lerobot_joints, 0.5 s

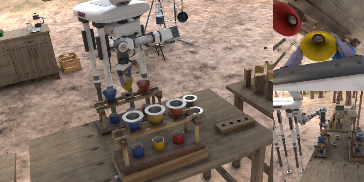R joints -29 109 76 122 -113 -91 -129, 547 -230 282, 0 0 -100, 54 -84 0, 88. Torso joints 660. Base. Camera 1988 -958 1010, -79 43 -45, 53 84 -12
{"j1.pos": -28.6, "j2.pos": 109.4, "j3.pos": 76.4, "j4.pos": 122.1, "j5.pos": -113.3, "j6.pos": -90.7, "j7.pos": -129.0, "grip.pos": 80, "t1.pos": 659.6, "forward.pos": 0.0, "left.pos": 0.0, "turn_left.pos": 0.0}

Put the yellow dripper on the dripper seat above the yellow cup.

{"j1.pos": -27.6, "j2.pos": 107.2, "j3.pos": 80.3, "j4.pos": 124.2, "j5.pos": -109.3, "j6.pos": -88.0, "j7.pos": -130.8, "grip.pos": 76, "t1.pos": 659.6, "forward.pos": 0.1, "left.pos": -0.2, "turn_left.pos": 0.0}
